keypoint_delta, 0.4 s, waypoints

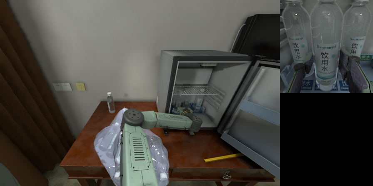R 304 460 646, -1 17 99, 100 0 1, 53. Base. Camera 592, 0 48 88, 100 0 0

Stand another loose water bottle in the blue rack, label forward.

R500501500485500500515500500 B500500500
